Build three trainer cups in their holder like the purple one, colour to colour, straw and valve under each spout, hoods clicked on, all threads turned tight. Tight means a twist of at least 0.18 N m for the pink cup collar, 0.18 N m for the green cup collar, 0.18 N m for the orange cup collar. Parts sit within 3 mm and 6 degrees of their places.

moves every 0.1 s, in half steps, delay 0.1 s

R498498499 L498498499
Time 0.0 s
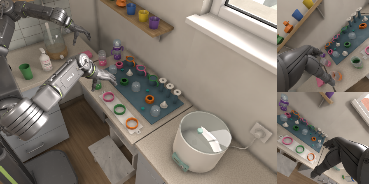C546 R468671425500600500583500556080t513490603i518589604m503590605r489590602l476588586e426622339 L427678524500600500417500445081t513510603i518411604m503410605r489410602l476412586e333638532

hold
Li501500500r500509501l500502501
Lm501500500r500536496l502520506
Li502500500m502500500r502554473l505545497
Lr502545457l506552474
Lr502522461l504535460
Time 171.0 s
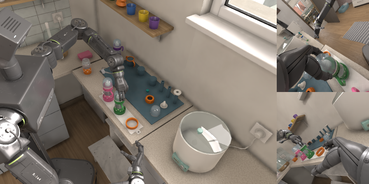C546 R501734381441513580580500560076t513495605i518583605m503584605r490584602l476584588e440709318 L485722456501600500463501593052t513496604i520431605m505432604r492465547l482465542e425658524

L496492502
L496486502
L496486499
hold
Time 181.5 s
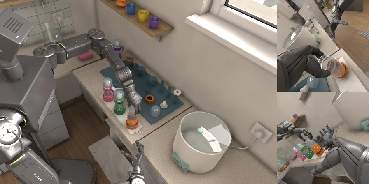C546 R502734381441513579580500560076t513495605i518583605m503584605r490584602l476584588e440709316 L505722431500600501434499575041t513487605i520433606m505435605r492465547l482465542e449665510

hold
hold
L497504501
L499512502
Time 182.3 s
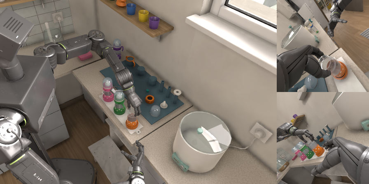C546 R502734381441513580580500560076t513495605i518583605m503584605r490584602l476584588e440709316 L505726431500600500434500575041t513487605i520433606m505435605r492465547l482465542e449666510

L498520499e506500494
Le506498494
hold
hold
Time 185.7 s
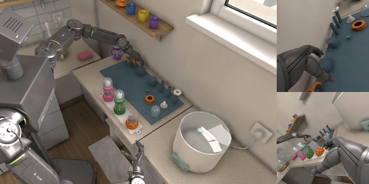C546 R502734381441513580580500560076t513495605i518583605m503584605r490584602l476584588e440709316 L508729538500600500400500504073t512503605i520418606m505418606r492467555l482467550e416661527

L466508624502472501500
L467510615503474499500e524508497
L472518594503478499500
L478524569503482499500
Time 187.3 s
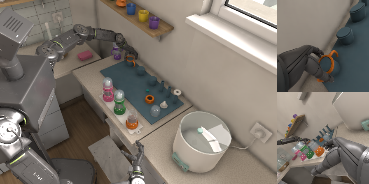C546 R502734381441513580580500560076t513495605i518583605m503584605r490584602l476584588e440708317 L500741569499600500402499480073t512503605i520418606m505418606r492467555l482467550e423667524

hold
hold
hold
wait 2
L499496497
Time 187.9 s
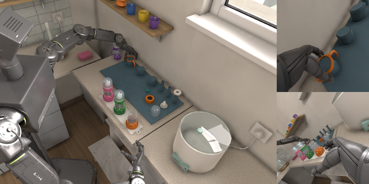C546 R502734381441513579580500560076t513495605i518583605m503584605r490584602l476584588e440708317 L500741569500600501402500479073t512503605i520418606m505418606r492467555l482467550e423667524

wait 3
L497496498498502499500t500498500i500501500m500502500
Lt500492500i500507500m500508500
L497496498500502500500t500489500i500511500m500511500
L498498496t500490500i500510500m500511500
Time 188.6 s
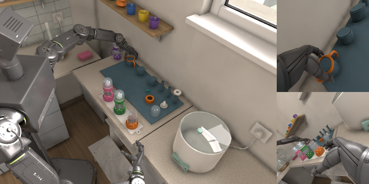C546 R502734381441513579580500560076t513495605i518583605m503584605r490584602l476584588e440708317 L500741569500600500402500480068t513501605i520420606m505420606r492467555l482467550e423667524

Lt500490500i500510500m500512500
L498494496t500497500i499499500m500501499
L498472496t501489500i499502500m500503499r500499498l500500499
L496446495t501481499i499504500m500505498r500500497l500500498
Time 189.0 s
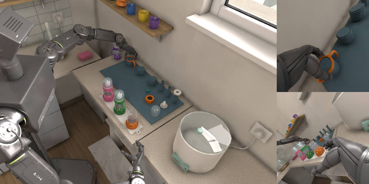C546 R502734381441513579580500560076t513495605i518583605m503584605r490584602l476584588e440708317 L500740569500600500402500480056t513497605i520428606m505428606r492467555l482467550e423667524

L498420484t501481499i499507500m500508499
L497412469t500482498i499509499m500510498r500500498l500500498
L498424441r500500498l501500498
L499444415r500500498
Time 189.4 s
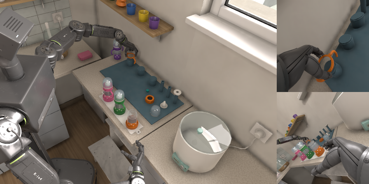C546 R502734381441513579580500560076t513495605i518583605m503584605r490584602l476584588e440708317 L500730567500600501402500480055t513494605i520427606m505427605r492466553l482467548e417662527

L499462389m500510499r500500498l500500498
L501472371
L502476360r499500498l500500498
L501478357
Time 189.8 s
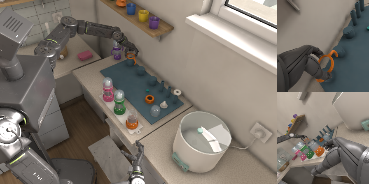C546 R502734381441513579580500560076t513495605i518583605m503584605r490584602l476584588e440708317 L501722550500600501402500480055t512494605i520427605m505427605r492466550l482467545e408657528

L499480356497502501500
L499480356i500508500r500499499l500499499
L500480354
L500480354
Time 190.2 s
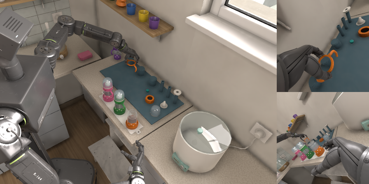C546 R502734381441513579580500560076t513495605i518583605m503584605r490584602l476584588e440708317 L501718527500600501402500481055t512494605i520427605m505427605r492466549l482467544e406656529

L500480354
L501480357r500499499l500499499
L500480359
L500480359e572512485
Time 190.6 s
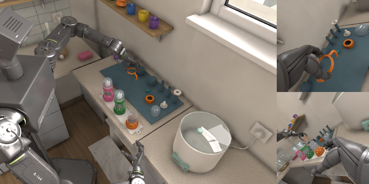C546 R502734381441513579580500560076t513495605i518583605m503584605r490584602l476584588e440708317 L502715502500600500402500481055t512494605i520427605m505427605r492465548l482466543e411658528

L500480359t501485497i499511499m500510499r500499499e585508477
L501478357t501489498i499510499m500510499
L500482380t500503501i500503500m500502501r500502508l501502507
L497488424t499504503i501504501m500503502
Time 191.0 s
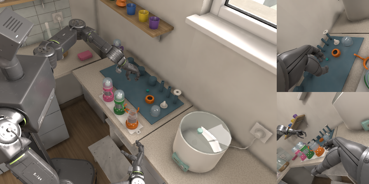C546 R502734381441513579580500560076t513495605i518583605m503584605r490584602l476584588e440709317 L503711475500600500402500481016t514471602i519442604m505444603r492464547l482465543e428660523

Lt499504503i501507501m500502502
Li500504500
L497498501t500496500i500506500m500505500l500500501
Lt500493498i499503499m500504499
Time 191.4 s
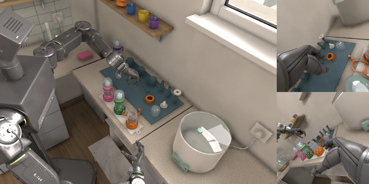C546 R502734381441513579580500560076t513495605i518583605m503584605r490584602l476584588e440709316 L503711469500600500402500481018t513476605i520447606m505445606r492467555l482467550e430660522

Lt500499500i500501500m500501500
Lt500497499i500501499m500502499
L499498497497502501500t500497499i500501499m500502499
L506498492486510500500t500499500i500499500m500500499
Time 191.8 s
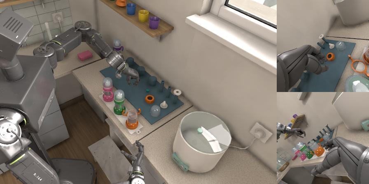C546 R502734381441513580580500560076t513495605i518583605m503584605r490584602l476584588e440709316 L503711469500600500402500481011t513472604i520449605m505448605r492467555l482467550e430660522

L515500488473518501500t500505501i500496501m500496501
L520500484466524501500t500508501i500494501m500494501
L523500484463524502500m500495501
L523498484463524502500t500504500
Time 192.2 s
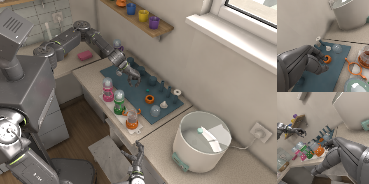C546 R502734381441513580580500560076t513495605i518583605m503584605r490584602l476584588e440709316 L505711467498599488401497490016t513474604i520446605m505446605r492467555l482467550e428660523

L524504482461524501500
L524520482461526501500
L524544482461526501500
L525566483461524501500
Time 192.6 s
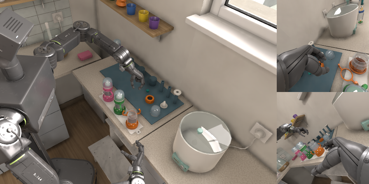C546 R502734381441513580580500560076t513495605i518583605m503584605r490584602l476584588e440709316 L510712463494594467400495505022t513478604i520444605m505443605r492467555l482467550e428661523

L525582483461524501500
L525590483461524501500
L525594483463524502500
L525594483463524502500
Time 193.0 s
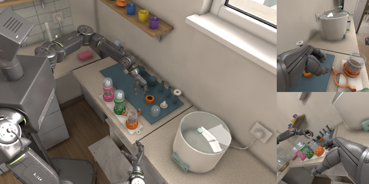C546 R502734381441513580580500560076t513495605i518583605m503584605r490584602l476584588e440709316 L514724460486584448402497522022t513478604i520444605m505443605r492467555l482467550e433667520

L523590484467520500500
L513570487475512498500
L503548492
L498524496
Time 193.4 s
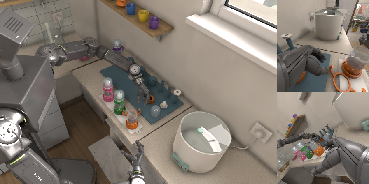C546 R502734381441513580580500560076t513495605i518583605m503584605r490584602l476584588e440709316 L518739457478572435406502534022t513478604i520444605m505443605r492467555l482467550e439682512

hold
hold
hold
hold
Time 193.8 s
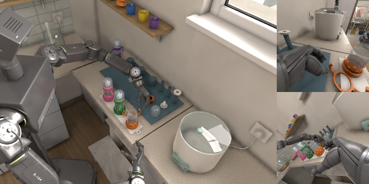C546 R502734381441513580580500560076t513495605i518583605m503584605r490584602l476584588e440709316 L518742457478571433406503534022t513478604i520444605m505443605r492467555l482467550e440685511

hold
L496498499
hold
hold
L497498501
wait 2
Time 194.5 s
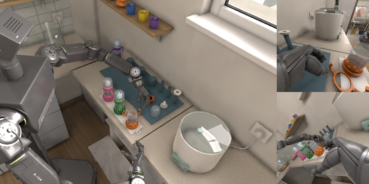C546 R502734381441513580580500560076t513495605i518583605m503584605r490584602l476584588e440709316 L518742457478572434406503534022t513478604i520444605m505443605r492467555l482467550e439684511

hold
L495516485499504504500e517506485
L493532471498506506500
L491540463498506506500
L487536465499504504500
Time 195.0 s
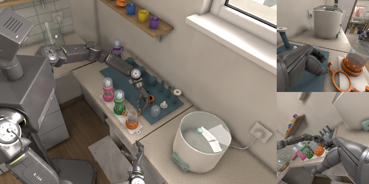C546 R502734381441513580580500560076t513495605i518583605m503584605r490584602l476584588e440709316 L518745454475570434407501536022t513478604i520444605m505443605r492467555l482467550e441685510

L489522476
hold
hold
hold
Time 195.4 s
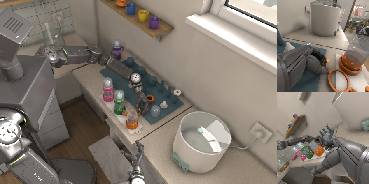C546 R502734381441513580580500560076t513495605i518583605m503584605r490584602l476584588e440709316 L516749451473570434407500537022t513478604i520444605m505443605r492467555l482467550e442688507

Lt500497500i500502500m500503500
Lt500495500i500505500m500505500
Lt500495500m500505500
Lt500496500i500505500m500506500
Lt500496500i500505500m500506500
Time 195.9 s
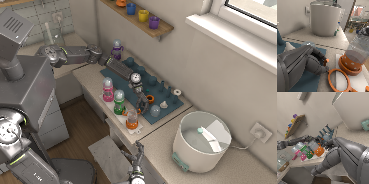C546 R502734381441513580580500560076t513495605i518583605m503584605r490584602l476584588e440709316 L516749451473570434407500537014t513474604i520447605m505447606r492467555l482467550e442688507

Lt500496500i500505500m500506500
Lt500496500i500505500m500506500
Li500505500
Lt500500499i500505500m500500499
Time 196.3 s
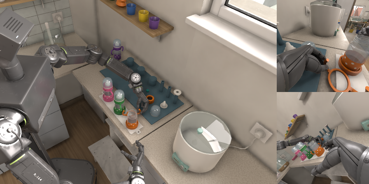C546 R502734381441513579580500560076t513495605i518583605m503584605r490584602l476584588e440709316 L516749451473570434407500537006t513471605i520452606m505453606r492467555l482467550e442688507

Lt500493498i499503499m500503498
Lt501486495i499504497m500506496r500500498l500500498
Lt502482494i498505497m499508496
Li499506497r500500497
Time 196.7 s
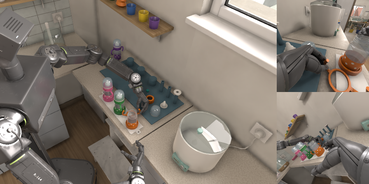C546 R502734381441513579580500560076t513495605i518583605m503584605r490584602l476584588e440709316 L516749451473570434407500537003t513470604i520455605m506455605r492467554l482467549e442688507

Lt501485495m499508496l501500498
L499498497500502500500t501486495r500500498
Lr500500498l501500498
L498494499
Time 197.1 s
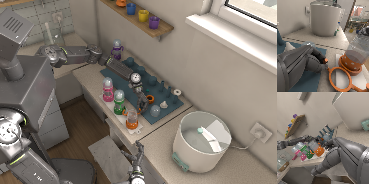C546 R502734381441513579580500560076t513495605i518583605m503584605r490584602l476584588e440709316 L517749451473570434407500538002t513469604i520455605m505455605r492467552l483467547e443688507

L501480503r500500498l500500498
L507464507503500499500
L516450515510498499500r500500498l500500498
L522446524520498499500
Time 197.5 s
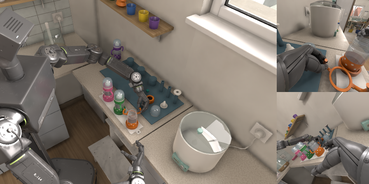C546 R502734381441513579580500560076t513495605i518583605m503584605r490584602l476584588e440709316 L517747451473570434407499538002t513469604i520455605m505455605r492467550l483467545e442687508

L526450534532496499500
L528456538542496499500
L528464540546496499500r500499499l500499499e525436502
L528468540549496499500
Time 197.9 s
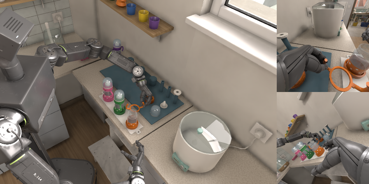C546 R502734381441513579580500560076t513495605i518583605m503584605r490584602l476584588e440709316 L521739457474580445407494536002t513469604i520455605m505455605r492467549l482467544e444678510

L529472543549496499500
L529472543549496499500
L529472543549496499500r499499499l500499500
L527474542550496500500
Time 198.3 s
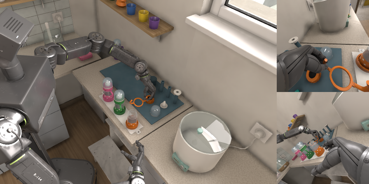C546 R502734381441513579580500560076t513495605i518583605m503584605r490584602l476584588e440709316 L527735465475592469406485530001t513469604i520455605m505455605r492466548l482466543e448669510

L526474544552496498500
L526476544552496498500
L522478546549496499500t500486495r500499500
L519482548549496499500
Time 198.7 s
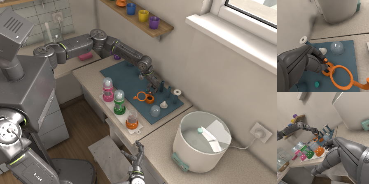C546 R502734381441513579580500560076t513495605i518583605m503584605r490584602l476584588e440709316 L532731475476597500405477521001t513468604i520455605m505455605r491465547l482465543e453662506

L509488552549496499500
L501494553550496500500
L489500553550496500500e514482486
L482504553550496500500
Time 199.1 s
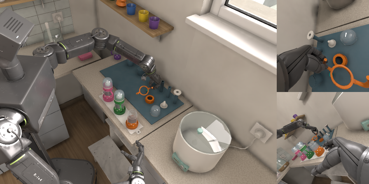C546 R502734381441513579580500560076t513495605i518583605m503584605r490584602l476584588e440709316 L534729484476594523404473512001t513468604i520455605m505455605r491465547l482465543e455660504

L476508551549496499500
L472514549549496499500
L471516548549496499500
L469518547549496499500
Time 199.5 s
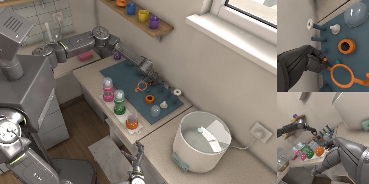C546 R502734381441513580580500560076t513495605i518583605m503584605r490584602l476584588e440708317 L531730494476584548404471501001t513468604i520455605m505454605r491465547l482465543e456658504

L470522545549496499500
L471528543548496500500
L476536537543496500500
L481540528536496500500
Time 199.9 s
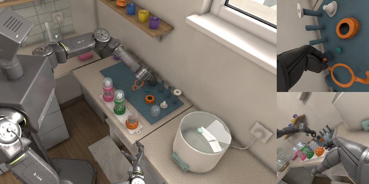C546 R502734381441513579580500560076t513495605i518583605m503584605r490584602l476584588e440708317 L526734504474565571404473490001t514468604i520455605m505454605r491465547l482465543e458661502

L487532516522498500500
hold
hold
hold
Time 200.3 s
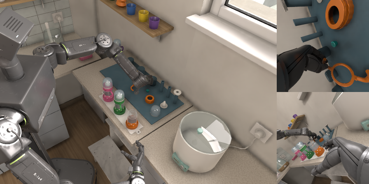C546 R502734381441513580580500560076t513495605i518583605m503584605r490584602l476584588e440708317 L524739507473555579404475485000t514468604i520455605m505454605r491465547l482465543e459664499

L498498499t498487495m500509495r500499499
hold
L499502497507504504500
L500508493514508514500e523506469
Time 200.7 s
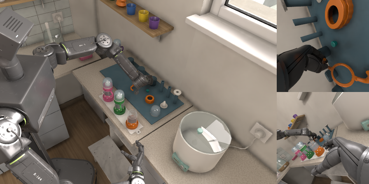C546 R502734381441513580580500560076t513495605i518583605m503584605r490584602l476584588e440708317 L524739507473556579404475485001t513468604i520455605m506454605r492464547l482465543e459664499

L499514490523512523500
L501516488530516527500
L501518488528516526500
L498520492523512520500
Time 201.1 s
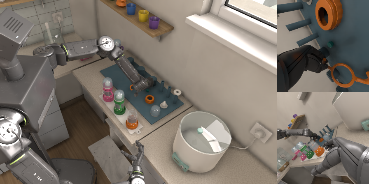C546 R502734381441513579580500560076t513495605i518583605m503584605r490584602l476584588e440709316 L525740506472543586407466487001t513468604i520455605m506454605r492464547l482465543e463666494

L497518493514508514500
L497510498
hold
hold
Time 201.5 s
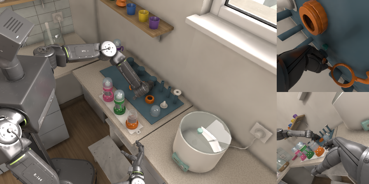C546 R502734381441513580580500560076t513495605i518583605m503584605r490584602l476584588e440709316 L525743505474531591410458489001t513468604i520455605m506454605r492464547l482465543e465669489

hold
Lt499493498i499502499m499505498
L498498499500498500500t501500500i500501500m500501500
Lt500501500i500499500m500499500
Lt500502500i500498500m500498500
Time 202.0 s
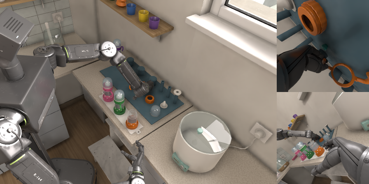C546 R502734381441513580580500560076t513495605i518583605m503584605r490584602l476584588e440709316 L525744505474531591410457488003t514469605i520455605m506454606r492464547l482465543e465669489

Lt499502500i500497500m500497500
L498496496t500502500i500497500m500497500
L502490482t499508500i500491500m500490499r500501503l500500501
L507482464t499511500i500488500m500488499l501503503
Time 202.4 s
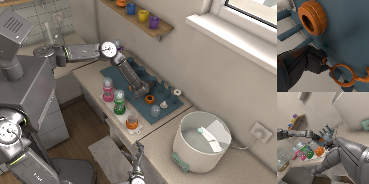C546 R502734381441513580580500560076t513495605i518583605m503584605r490584602l476584588e440709316 L525743505473531591410457488008t514472605i520451605m506450606r492464547l482465543e465669489

L511470450501502498500r500502506l500502504e517484471
L511458447r500500504l500501502e519464467
L509442458r500500503l500500502e522444467
L505436470r500500502e519438472
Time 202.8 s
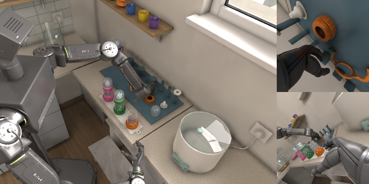C546 R502734381441513579580500560076t513495605i518583605m503584605r490584602l476584588e440709316 L527737496474531592410458489030t512482605i520440605m506439605r492465553l482467547e468664484

L502450482e509452482
Lr500500502l500500501
Ll500500501
Lr500500501l500500501
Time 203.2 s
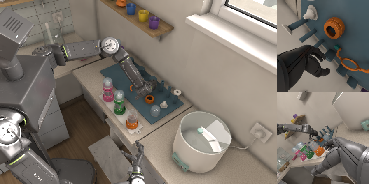C546 R502734381441513580580500560076t513495605i518583605m503584605r490584602l476584588e440708317 L528731494474531592410458489030t512482605i520440605m506439605r492466554l482467548e470658482

Lr500501501l500500501
L497498501496500499500t500503500i500497500m500497500l501500501
L492496504483502496500t500508500i500491500m500492500
L488494511469504492500t500514500i500486500m500487500
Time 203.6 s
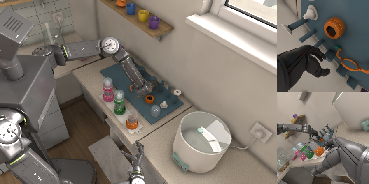C546 R502734381441513580580500560076t513495605i518583605m503584605r490584602l476584588e440708317 L528731494475533591410458490036t512485605i520437605m506436605r492466556l482467549e469657484

L483492518457506489500t500517500i499483500m500483500l500500501
L481494521453506488500t500514500i499487500
L481494521451506487500e443492587
L482494519453504488500i500497500e432508589
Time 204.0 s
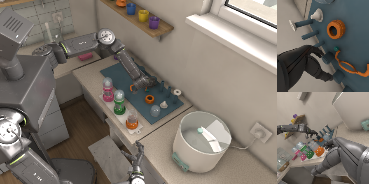C546 R502734381441513579580500560076t513495605i518583605m503584605r490584602l476584588e440708317 L526731497480554582407463502068t512501605i520421605m506420605r492466556l482467550e464653494

L482494519453504488500e426520587
L483494522454506486500e425516577
L482496524452506485500
L481498521452506485500
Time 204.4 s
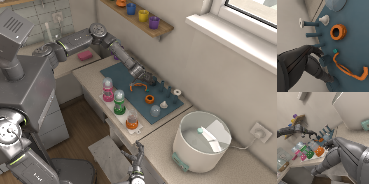C546 R502734381441513579580500560076t513495605i518583605m503584605r490584602l476584588e440709316 L523731499488576564405472514072t512503605i520419605m506419605r492466556l482467550e451655508

L481498521451506487500
L481498521453506488500
L483500522453506488500
L481502521453506488500
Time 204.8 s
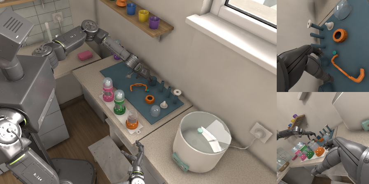C546 R502734381441513579580500560076t513495605i518583605m503584605r490584602l476584588e440709316 L521731502496591541404485524072t512503605i520419605m506419605r492466556l482467550e439656518

L483502522451506487500
L483504522451506487500
L483504522452506485500
L484504521454506486500
